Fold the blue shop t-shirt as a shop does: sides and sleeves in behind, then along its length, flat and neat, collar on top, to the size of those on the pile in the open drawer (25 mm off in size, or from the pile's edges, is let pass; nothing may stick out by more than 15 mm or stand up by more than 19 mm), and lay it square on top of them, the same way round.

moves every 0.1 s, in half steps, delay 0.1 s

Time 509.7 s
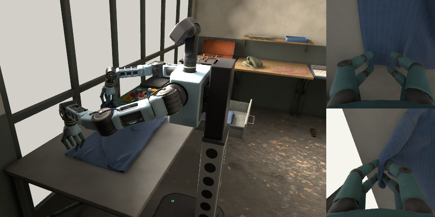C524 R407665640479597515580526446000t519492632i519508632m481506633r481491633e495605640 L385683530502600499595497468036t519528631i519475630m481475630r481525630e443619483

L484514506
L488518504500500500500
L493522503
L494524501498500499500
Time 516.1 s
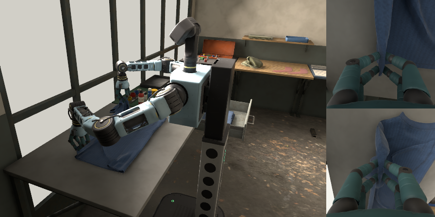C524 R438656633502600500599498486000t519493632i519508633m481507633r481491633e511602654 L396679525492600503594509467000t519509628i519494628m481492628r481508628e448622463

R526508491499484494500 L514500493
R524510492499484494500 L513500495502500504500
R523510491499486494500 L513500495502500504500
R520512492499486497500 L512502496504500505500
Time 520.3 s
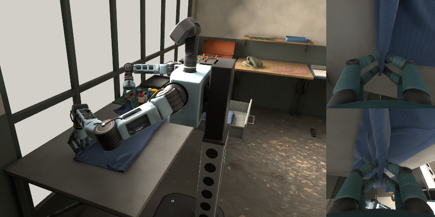C524 R448656629509581442599500515000t519493632i519508633m481507633r481491633e520610658 L395679520484598506593517467000t519509628i519494628m481492628r481508628e451621456

R504498498488498499500
hold
hold
hold
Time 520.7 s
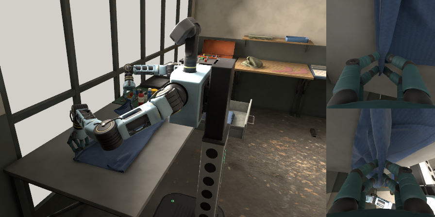C524 R448656629510577437599500515000t519493632i519508633m481507633r481491633e519611657 L395679520484598506593517468000t519509628i519494628m481492628r481508628e451621455

R503498499
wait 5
R507500497500496500500 L504500498501500503500
R511504495503494499500
R514506493503490499500 L507500497
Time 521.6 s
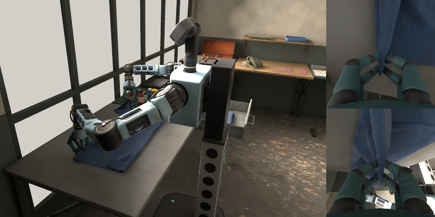C524 R448656628511577437599500517000t519493632i519508633m481507633r481491632e519611657 L395679519483598506593518468000t519509628i519494628m481492628r481508628e451621455

R516508491503490499500 L508500496501500503500
R517508492504488498500 L509500497502500504500
R520510492506486499500 L509500497
R520510492506486499500 L509500497502500504500
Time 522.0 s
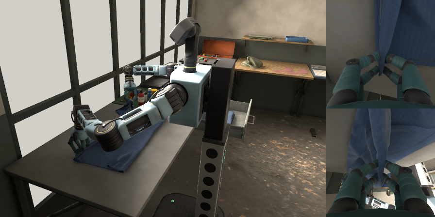C524 R451658627515578439597499523000t519493632i519508633m481507633r481491632e519611657 L396679519481598507593520468000t519509628i519494628m481492628r481508628e452621454

R521512490507484500500 L508500496
R522514488507484500500 L511500495502500504500
R524514490508482498500 L511502495501500506500
R524516490510482500500 L511502495501500506500
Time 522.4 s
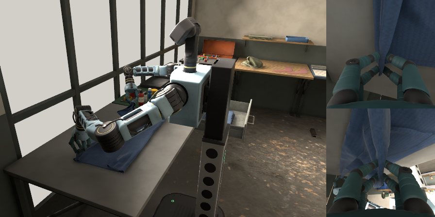C524 R454660626520580444595498531000t519493632i519508633m481507633r481491632e520612658 L397680519479598508592522468000t519509628i519494628m481492628r481508628e453621452

R524516490510482500500 L511502495501500506500
R524518490512482501500 L512502496502500504500
R524520490513482502500 L512504496502500504500
R525522488514482500500 L511504495501500506500
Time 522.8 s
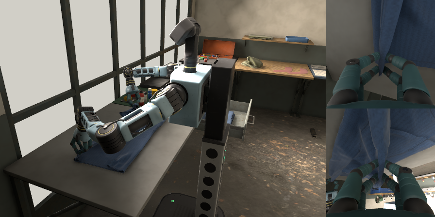C524 R458663624526583451592495540000t519493632i519508633m481507633r481491632e520612658 L399680518477597508592525468000t519509628i519494628m481491628r481508628e454621450

R525524488516482501500 L511504495501500506500
R525526488518482502500 L511504495503500507500
R525526488518482502500 L511506498
R522526488518482505500 L509506497503500507500
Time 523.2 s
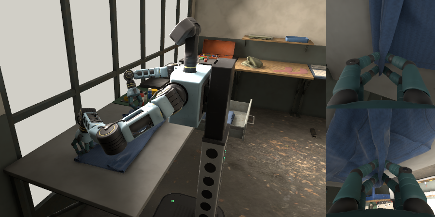C524 R461667623529588462587492548000t519493632i519508633m481507633r481491632e521612658 L400681517474596509591528469000t519509628i519494628m481491628r481508628e456621448

R519524489518484505500e499492502 L511506498
R518524491518486505500e499494502 L509506497501500506500e504494491
R517522492518486505500 L509506497502500504500
R514522493518488505500 L508506498502500504500
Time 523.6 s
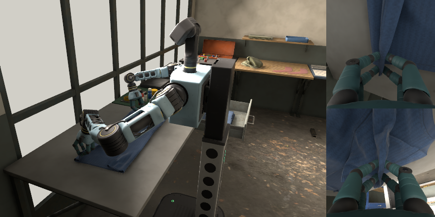C524 R464671622530592473583489554000t519493632i519508633m481507633r481491632e521611658 L401682517471595510590531469000t519509628i519494628m481491628r481508628e457621446

R514522493518488505500 L507504497502500504500
R513520492518490505500 L507504497
R512520493518490505500 L507504497502500504500
R512518493515492506500 L508506498
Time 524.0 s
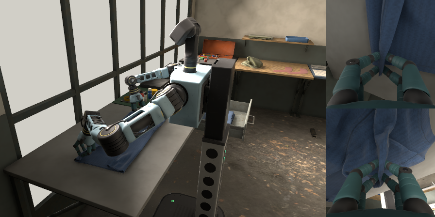C524 R466675621528595484580485558000t519493632i519508633m481507633r481491632e521612658 L402683517469595511589533469000t519509628i519494628m481491628r481508628e457620445

R511518495515492506500 L507506500501500503500
R509516497515494506500 L506504499501500503500
R508514496514494505500 L504502501
R507512497512494503500 L504502498501500503500
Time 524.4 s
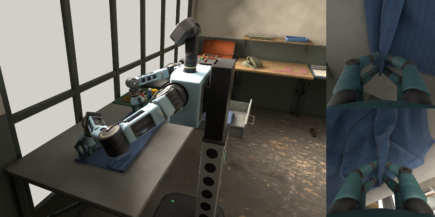C524 R467678621526596493579483559000t519493632i519508633m481507633r481491632e521612658 L403684517468594511589534469000t519509628i519494628m481491628r481508628e458621445

R505512496511496505500 L504502498
hold
R504504498 L503500499
hold
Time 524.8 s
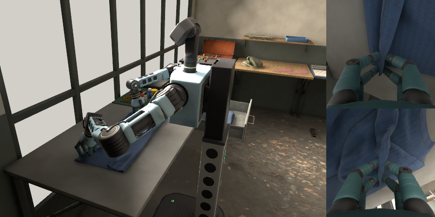C524 R468680620524597498578481560000t519493632i519508633m481507633r481491632e520612658 L403684517467594511589535469000t519509628i519494628m481491628r481508628e458621444

hold
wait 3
R503502499503498499500 L503500499
R504504501506498502500 L506502499
R506506499509498501500 L506502499499500497500
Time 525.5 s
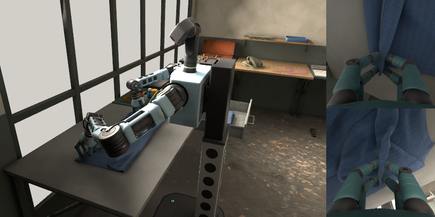C524 R468680620524597500578481560000t519493632i519508633m481507633r481491632e520612658 L403685517467594511589535469000t519509628i519494628m481491628r481508628e458621444

R507508500511498502500 L507504497
R507510500511498502500 L508504498498500496500
R508510498511496505500 L508504498498502496500
R506510499509496504500 L508504498
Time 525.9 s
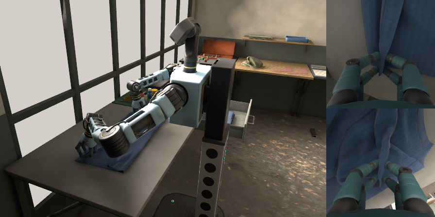C524 R469681620523597506577478560000t519493632i519508633m481507633r481491632e520613657 L404686516469595511589533469000t519509628i519494628m481491628r481508628e458621444

R507508500509498504500t499531479i500457464m500457463r500543465 L507504497499500497500i500531477m500533476r500467476
R508504503t499523486i500466475m500467475r500534476 L508504498498500496500t500485492i500523485m500526484r500475484
R513500506503500502500t499509495i500484491m500486491r500516491 L509502497497500493500t500499500i500504498m500506497r500495497
R514498507501500503500t500489499i500510498m500511498r500491498 L509500497498500492500t500510503i500488503m500491502r500510502
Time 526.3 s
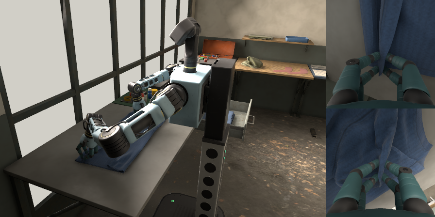C524 R469682621521597510577477559000t519493632i519508632m481507632r481491632e520613657 L405686516471595510590530468000t519510628i519493628m481491628r481508628e458621445

R513498509498500503500t500496500i500503499m500504499r500497499 L509500497497500491500t500512503i500485504m500487503r500514503
R510498507t500484500i500516499m500517499r500484500 L509500497497500491500t500514502i500482503m500483503r500517503
R510498507498500503500t500494500i500507500m500507500r500493500 L508500498497500491500t500507501i500490502m500490502r500510502
R508498506t500489500i500512500m500512500r500488500 L508500498497500493500t500505500i500493500m500493500r500507500
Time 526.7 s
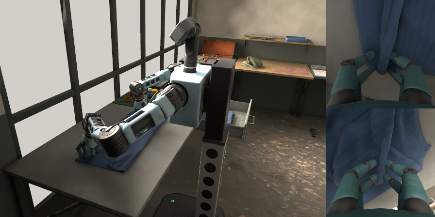C524 R471682622519598509578479560023t519480631i519519631m481519631r481481631e523612659 L407687515476597508591525468031t519524631i519477631m481477631r481523631e458621445

R511498505498500503500t500496500i500505500m500505500r500495500 L509498497497500493500t500505500i500494500m500495500r500505500
R509496504t500492500i500509500m500509500r500492500 L509498497496500492500m500495500r500505500
R511498505498500503500t500495500i500505500m500505500 L509498497497500491500t500505500i500495500m500495500r500505500
R510498507498500503500t500493500i500507500m500507500r500493500 L509500497497500491500t500504500i500495500m500495500r500505500
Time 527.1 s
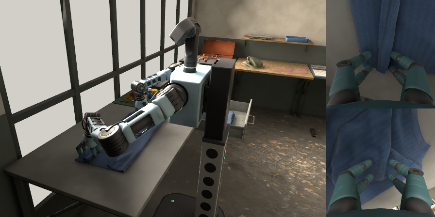C524 R472682623518598508578481560039t519472631i519527631m481527631r481473631e525612660 L408687515481598507592521468041t519529631i519471631m481471631r481529631e457621446

R510498507i500505500m500505500 L509500497497500491500t500505500i500495500m500495500r500505500
R510498507496500502500t500494500i500507500m500507500r500493500 L509498497498500492500t500505500i500495500m500495500r500505500
R508498506t500495500 L511498498497500491500t500505500i500495500m500495500r500505500
R509498504498500503500t500495500i500506500m500506500r500494500 L511498498497500491500t500505500i500495500m500495500r500505500
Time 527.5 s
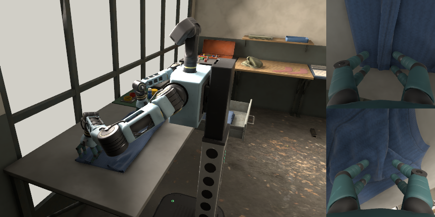C524 R474682624517598506578483560052t519466631i519534631m481534631r481466631e528611661 L409687515486599505593515467053t519535631i519466631m481466631r481534631e457621447

R509498504498500503500t500495500i500506500m500506500r500494500 L509498497496500492500t500505500i500494500m500494500r500506500
R510498507t500495500i500506500m500506500r500494500 L509498497496500492500t500505500i500495500m500495500r500506500
R510500507498500503500 L509498497497500493500i500496500m500496500r500504500
L507498497499500494500
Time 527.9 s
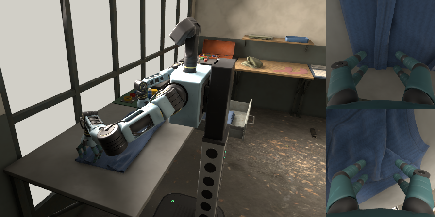C524 R475682625515599505578485560064t519460631i519540631m481540631r481460631e530611662 L411687514490599503594511467064t519541631i519460631m481460631r481540631e456621448

hold
R503498499
L503498499
hold
hold
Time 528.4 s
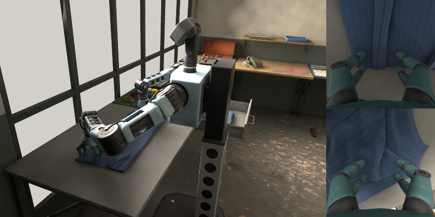C524 R475682625514599505578486560065t519459631i519541631m481541631r481459631e531611662 L411686514492600503594509467066t519541631i519459631m481459631r481541631e456621448

L501498503499500497500r500499500
L499500504497500493500t500494500i500509500m500508500r500491500
L497500508497500491500t500495500i500504500m500504500r500495500
L497500508495500489500t500495500i500505500m500505500r500495500
L497498508496500488500i500504500m500504500r500496500
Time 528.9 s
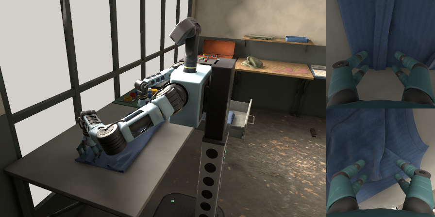C524 R475682625514599505578486560065t519459631i519541631m481541631r481459631e531611662 L411686515496600502594504467056t519536631i519464631m481464631r481535631e454622450

L497498508495500487500t500490498i500516497m500516497r500484497
L499498509495498487500t500496499i500506499m500506499r500494499
L499498509494500484500t500500501i500498500m500498500r500503500
L503500507492500483500t500503501r500507501
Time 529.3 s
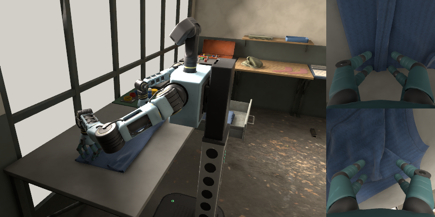C524 R475682625514599505578486560065t519459631i519541631m481541631r481459631e531611662 L410686516503600499594496467043t519531630i519472630m481472630r481528630e452623455

L504500505493500481500
L508500503493500481500
L511498502493500481500
L514496500493500481500
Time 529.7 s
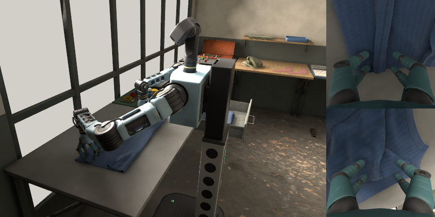C524 R475682625514599505578486560065t519459631i519541631m481541631r481459631e531611662 L411687517514599495593485468049t519533631i519467631m481467631r481532631e450624459

L516498498494500484500
L521498495496500488500
L527498492497500491500
L534498489497500493500
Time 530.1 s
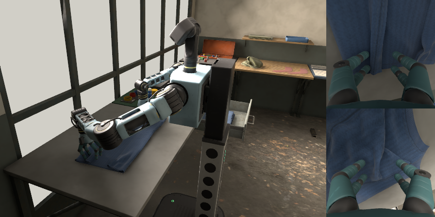C524 R475682625514599505578486560065t519459631i519541631m481541631r481459631e531611662 L414686516522597492592477468049t519533631i519467631m481467631r481533631e450624461

L535498487497500493500
L536498486
L536498486
L538498487
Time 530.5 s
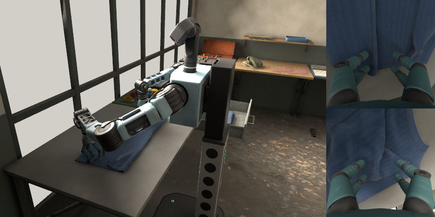C524 R475682625514599505578486560065t519459631i519541631m481541631r481459631e531611662 L420686514524597491591474468049t519533631i519467631m481467631r481533631e451624458

L538498487
L537500489
L534500489
L533500491
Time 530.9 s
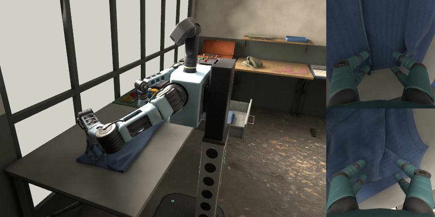C524 R475682625514599505578486560065t519459631i519541631m481541631r481459631e531611662 L425686513524597491591474468049t519533631i519467631m481467631r481533631e453624454

L528498490
L524496492e506490485
L522496493502500501500
L519494493501500503500
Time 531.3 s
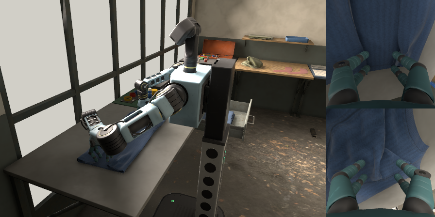C524 R475682625514599505578486560065t519459631i519541631m481541631r481459631e531611662 L429686511524597491591474468049t519533631i519467631m481467631r481533631e454623451

L515494496502500504500
L513494495502500504500
L511494495502500504500
hold
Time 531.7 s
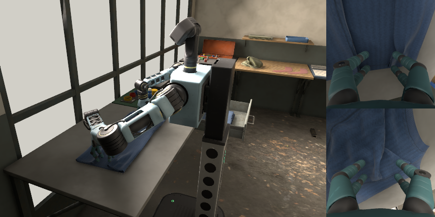C524 R475682625514599505578486560065t519459631i519541631m481541631r481459631e531611662 L431685511522597492592477468049t519533631i519467631m481467631r481533631e456622448

hold
L503498499
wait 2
R501490498t500502500i500496500m500496500r500504500 L504494498499502502500
R499482497499498502500t500509499i500486499m500486499r500514499 L507492497501506503500
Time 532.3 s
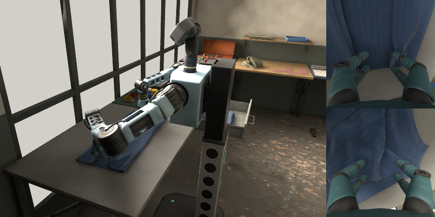C524 R475682625514599505578486560064t519460631i519540631m481540631r481460631e531611662 L432685510521597492592477468049t519533631i519467631m481467631r481533631e456622448

R496472495499496504500t500505500i500495500m500495500r500505500 L509488497502510504500
R494468494499494504500t500505499i500493499m500493499r500507499 L511486495502514504500
R491466492499492504500t500501500i500501500m500501500r500499500 L511484495502516504500
R488468492499492504500t500501500 L511484495501516506500
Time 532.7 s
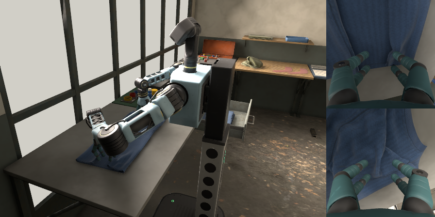C524 R474677624512599505577488562049t519467631i519532631m481532631r481468631e531609662 L433683510519598492590480462049t519533631i519467631m481467631r481533631e457620446

R483474489499492504500 L513484495501518506500
R481480485498490503500 L513484495501520506500
R477484480498488503500 L514484493504522505500
R472486477499488504500 L514484493504524505500
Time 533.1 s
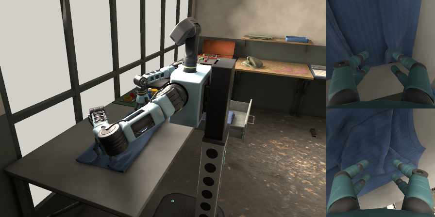C524 R471674622510599504574490567050t519467631i519533631m481533631r481467631e529609662 L434680509515599491586483452049t519533631i519467631m481467631r481533631e457619444

R465488474499486504500 L516488494504526505500
R460488470501486503500 L517490492504528505500
R454490464501484503500 L517494492504532505500
R448490460501484503500 L517494492504532505500
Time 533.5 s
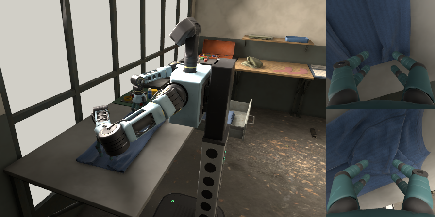C524 R465672618508600505569491572050t519467631i519533631m481533631r481467631e522609659 L437679508510599491579486440049t519533631i519467631m481467631r481533631e459618442

R443492456499482504500 L517496492504534505500
R439492454499482504500 L518496491505536503500
R436494452499482504500 L518496491507538504500
R436494452499482504500 L520496492507538504500
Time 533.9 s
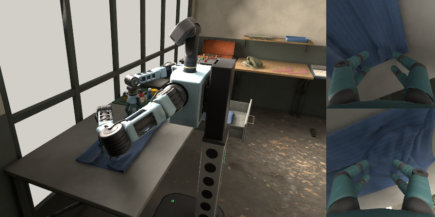C524 R455671611506600506562492578050t519467631i519533631m481533631r481467631e513610654 L439678507506600492566490425049t519533631i519467631m481467631r481533631e461616439

R437494450499484504500 L520498492507540504500
R439496451501484503500 L520498492505540503500
R442498454501484503500 L520498492505542503500
R444500455499484502500 L518496491505542503500
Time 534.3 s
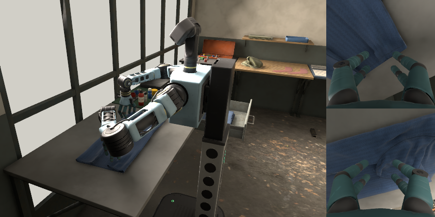C524 R445670603505600506554492584050t519467631i519533631m481533631r481467631e503610646 L442678505502600495548494412049t519533631i519467631m481467631r481533631e464614436

R444502457498484503500 L518496491506542502500
R446502459498486503500 L518496491506542502500
R449504458498486503500 L518498491506544502500
R450504459499486502500 L517498492506544502500
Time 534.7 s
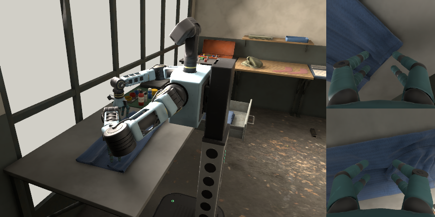C524 R436671596504600505547493588050t519467631i519533631m481533631r481467631e496611639 L444678504500600498526498404049t519533631i519467631m481467631r481533631e466612433

R452506460499488502500 L517498492507542500500
R453508463499488502500 L516498494506542499500
R454508464499488502500 L516498494506540499500
R459508465501490503500 L516498494504538501500
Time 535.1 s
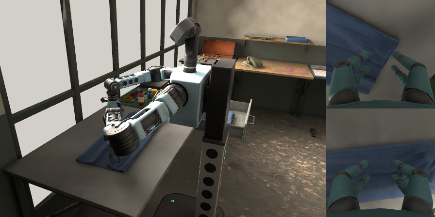C524 R428672590504600505541494591050t519467631i519533631m481533631r481467631e490611630 L446678503500600501503501400049t519533631i519467631m481467631r481533631e469610431

R462508467501490503500 L516498494504536501500
R464508471501492503500 L513498495504536501500
R466510472499492502500 L513498495503534499500
R467510473499492502500 L512500496503532499500
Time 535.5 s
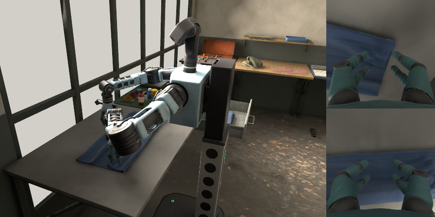C524 R421674585503600505537494593050t519467631i519533631m481533631r481467631e486611621 L448677502500600503483503401049t519533631i519467631m481467631r481533631e471608429

R471508475499492502500 L511500495503528499500
R476506479 L509500497503526499500
R485504487 L508498498503518499500
R493502493
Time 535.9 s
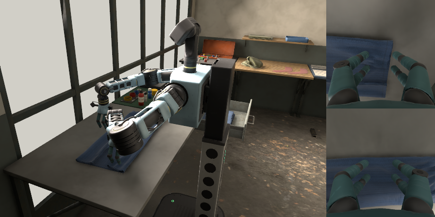C524 R417675581503600505534494594050t519467631i519533631m481533631r481467631e483611614 L450678501501600505469505405049t519533631i519467631m481467631r481533631e472607428

hold
R500500500499498502500
hold
hold
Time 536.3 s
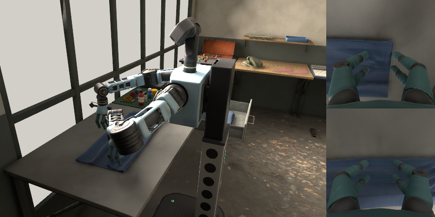C524 R416675581502600505533495594050t519467631i519533631m481533631r481467631e483611613 L450678501501600505468505406049t519533631i519467631m481467631r481533631e473606428

R504498501
R504498501
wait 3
R503498502
hold
hold
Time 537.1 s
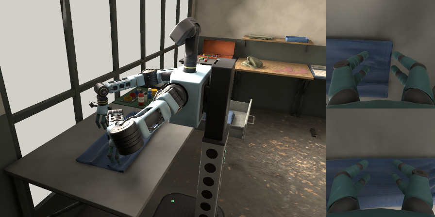C524 R417675581502600505533495594050t519467631i519533631m481533631r481467631e483611614 L450678501501600505468505405049t519533631i519467631m481467631r481533631e473606428

R503498502
hold
L502500504 B500501500
L503498507 B500503500
L503500509 B499504500
L503498509 B499505500
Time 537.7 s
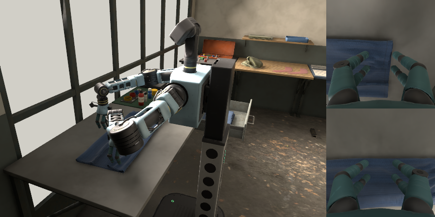C524 R416675581502600505533495594050t519467631i519533631m481533631r481467631e483611613 L450678501501600505468505406049t519533631i519467631m481467631r481533631e472607427

L505498513 B499505500
L506498516 B499506500
L505500521 B499507500
L507500522 B499509500
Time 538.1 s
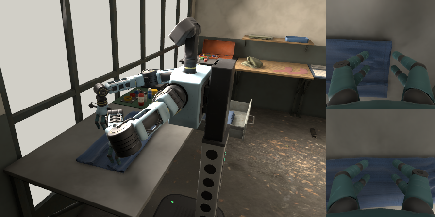C524 R416675578502600505533495594050t519467631i519533631m481533631r481467631e483611610 L450678501501600505468505405049t519533631i519467631m481467631r481533631e470609426

L508500524 B499510500
L508498527 B499510500
L507498529 B498510500
L508498532 B498511500
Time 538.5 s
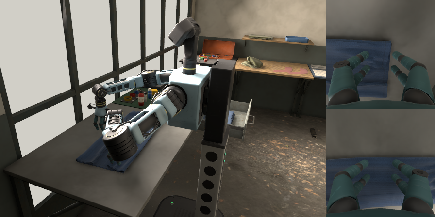C524 R415675574502600505533495594050t519467631i519533631m481533631r481467631e482611606 L450678500501600505468505405049t519533631i519467631m481467631r481533631e466611424

L509498533 B498513499
L509500533e474518528 B498514499
L510500536 B498514500
L510498538 B498514500
